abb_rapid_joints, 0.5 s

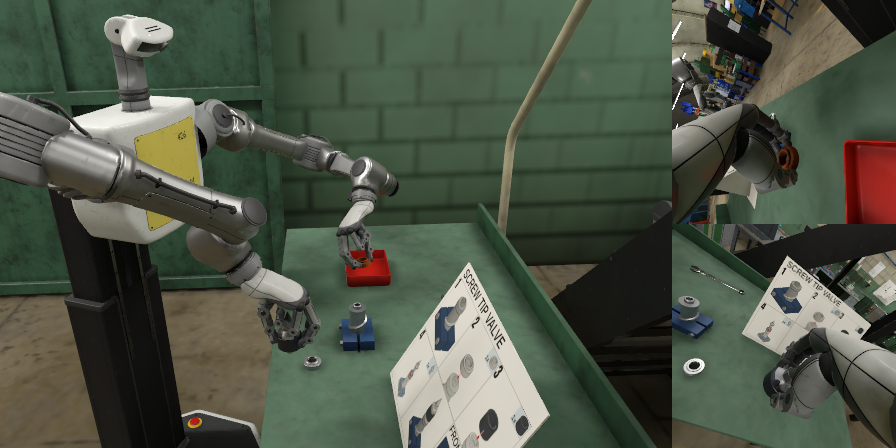R joints 110 79 -124 125 -126 36 -105, 526 -263 184, 1 0 -100, 97 24 1, 35, tips 14 25 134, 26 77 135, 8 76 135, -11 46 60. L joints 29 61 -36 104 -79 62 83, 519 200 109, 41 -19 -89, 43 90 0, 32, tips 14 -26 134, 26 -74 135, 6 -74 135, -11 -47 60. Torso joints 802. Base. Camera 915 -1043 784, -32 86 -40, 94 34 -2
T_ROB_R: MoveAbsJ [109.8,78.7,-123.7,124.5,-126.0,35.8,-105.4], vmax, fine, tool0;
T_ROB_R: g_MoveTo 35.0;
T_ROB_R: Set_thumb [14.4,24.9,134.0];
T_ROB_R: Set_index [26.1,76.7,135.4];
T_ROB_R: Set_middle [7.8,75.6,135.5];
T_ROB_R: Set_ring [-11.2,46.2,59.9];
T_ROB_L: MoveAbsJ [28.6,60.6,-35.7,103.6,-79.0,62.0,83.3], vmax, fine, tool0;
T_ROB_L: g_MoveTo 32.1;
T_ROB_L: Set_thumb [14.5,-25.6,134.0];
T_ROB_L: Set_index [25.8,-74.1,135.4];
T_ROB_L: Set_middle [6.4,-73.8,134.7];
T_ROB_L: Set_ring [-10.7,-47.0,60.2];
Set_torso [801.6];
Set_base [0.0,0.0,0.0];

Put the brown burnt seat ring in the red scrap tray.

T_ROB_R: MoveAbsJ [109.9,78.7,-123.8,124.5,-125.7,35.8,-105.6], vmax, fine, tool0;
T_ROB_R: g_MoveTo 20.3;
T_ROB_R: Set_thumb [15.4,64.9,119.0];
T_ROB_R: Set_index [23.1,54.9,128.5];
T_ROB_R: Set_middle [6.7,56.2,128.2];
T_ROB_R: Set_ring [-11.1,45.4,60.5];
T_ROB_L: MoveAbsJ [10.1,71.9,-25.5,106.5,-73.9,50.5,80.7], vmax, fine, tool0;
T_ROB_L: g_MoveTo 17.1;
T_ROB_L: Set_thumb [15.9,-44.9,129.1];
T_ROB_L: Set_index [24.2,-63.6,132.6];
T_ROB_L: Set_middle [6.4,-66.6,132.5];
T_ROB_L: Set_ring [-10.6,-46.3,60.5];
Set_base [0.0,0.2,0.0];
